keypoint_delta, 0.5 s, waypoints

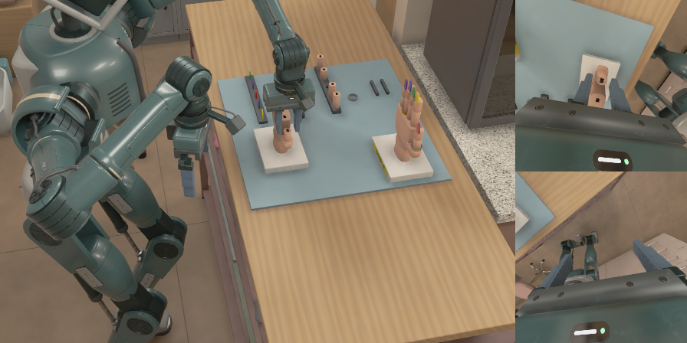R -117 996 1013, 0 100 0, -15 0 -99, 110. L 68 1188 1343, 0 100 0, -98 0 -20, 32. Base. Camera 2215, 0 70 71, 100 0 0

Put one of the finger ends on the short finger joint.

R501500500499499501499500501 L516462583499500498499501498 B500500500
